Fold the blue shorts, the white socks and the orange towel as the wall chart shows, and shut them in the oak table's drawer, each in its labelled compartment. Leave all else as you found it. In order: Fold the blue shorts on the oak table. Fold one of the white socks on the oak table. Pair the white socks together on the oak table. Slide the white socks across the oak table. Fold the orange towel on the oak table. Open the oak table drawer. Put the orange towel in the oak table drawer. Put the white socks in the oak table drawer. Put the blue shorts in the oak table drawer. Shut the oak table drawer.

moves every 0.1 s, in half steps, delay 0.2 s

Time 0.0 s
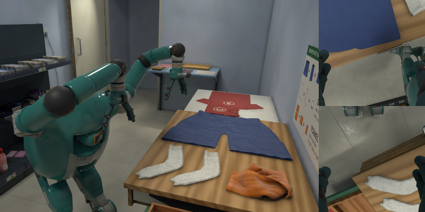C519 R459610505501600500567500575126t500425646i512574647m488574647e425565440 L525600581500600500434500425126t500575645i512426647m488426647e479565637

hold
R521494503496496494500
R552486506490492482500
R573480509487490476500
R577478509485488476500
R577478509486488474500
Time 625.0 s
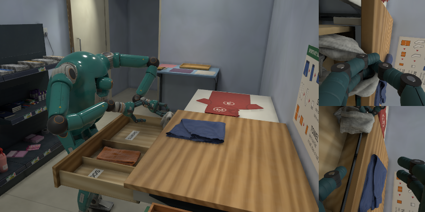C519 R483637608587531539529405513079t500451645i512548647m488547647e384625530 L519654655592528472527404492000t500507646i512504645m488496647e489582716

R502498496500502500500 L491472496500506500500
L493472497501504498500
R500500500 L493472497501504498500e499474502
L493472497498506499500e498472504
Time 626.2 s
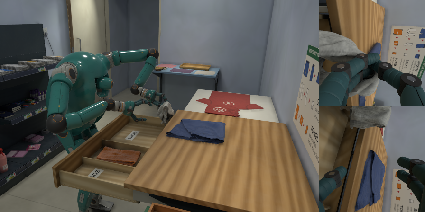C519 R484635606587531538529405512079t500451645i512548647m488547647e383623528 L514635653589525462523403490000t500507646i512504645m488496647e488567721

L493472497500506500500
L493472497498506499500
L491472496
L493470497501504498500
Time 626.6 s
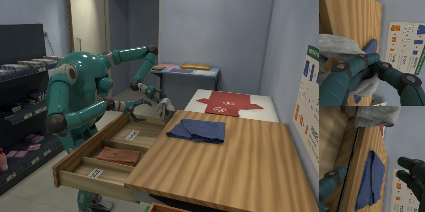C519 R484635606587531538528405512079t500451645i512548647m488547647e383623528 L512630652588525459523403489000t500507646i512504645m488496647e487562724

L493470497501506498500e491472509
L493470497498506499500e491472511
L493474497498504499500
L496484498500502500500
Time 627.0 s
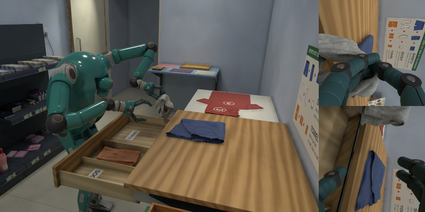C519 R484635606587531538529405512079t500451645i512548647m488547647e383623528 L510622651586524455522403489000t500507646i512504645m488496647e485557726

hold
hold
hold
hold
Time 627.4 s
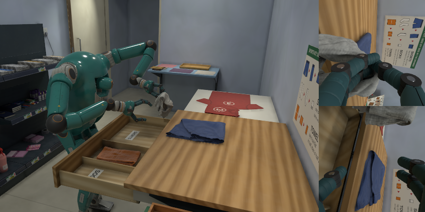C519 R484635606587531538529405512079t500451645i512548647m488547647e383623528 L510620651585524454522403489000t500507646i512504645m488496647e484554728

hold
hold
hold
hold
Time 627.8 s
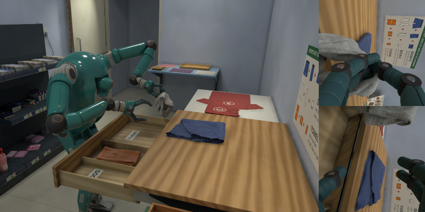C519 R484635606587531538529405512079t500451645i512548647m488547647e383623528 L510620651585524454522403489000t500507646i512504645m488496647e484554728

hold
hold
hold
hold
